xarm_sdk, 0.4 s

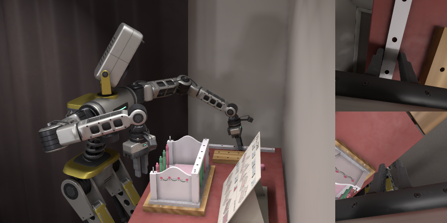R 411 -350 282, 0 1 -100, -28 -96 -1, 21. L 481 564 19, 24 5 -97, 22 -97 0, 32. Base. Camera 1107 -1484 951, -43 84 -32, 89 45 -3
right.set_servo_cartesian([411.0, -349.6, 281.9, -179.4, 0.2, -16.3])
right.set_gripper_position(161)
left.set_servo_cartesian([480.8, 564.1, 18.6, 179.9, -14.4, 12.9])
left.set_gripper_position(244)
base.move(0.0, 0.0, 0.0)

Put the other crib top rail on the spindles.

left.set_servo_cartesian([480.8, 564.1, 27.5, 179.9, -14.4, 12.9])
left.set_gripper_position(0)
base.move(-0.2, 0.0, 0.0)
